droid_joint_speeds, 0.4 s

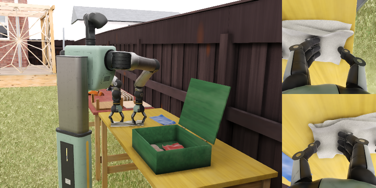R joints 85 7 -126 75 -53 4 34, 540 -58 19, 0 1 -100, -60 80 0, 47, tips 0 -34 145, 23 32 147, 0 32 147, -23 32 146. L joints 84 18 -124 100 -55 -12 117, 432 87 19, 0 0 -100, -60 80 0, 47, tips 0 33 145, 23 -32 146, 0 -32 147, -23 -32 147. Torso joints 850. Base. Camera -1222 -1206 634, 83 53 -18, 54 -84 1

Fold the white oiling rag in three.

[0.00, 0.00, 0.01, 0.01, 0.00, -0.01, 0.02, 0.74, 0.000, 0.009, 0.000, 0.000, -0.011, 0.000, 0.000, -0.011, 0.000, 0.000, -0.011, 0.000, 0.00, -0.02, 0.01, -0.04, -0.02, 0.04, -0.01, 0.74, 0.000, -0.010, 0.000, 0.000, 0.010, 0.000, 0.000, 0.010, 0.000, 0.000, 0.009, 0.000, 0.000, 0.000, 0.000, 0.000]
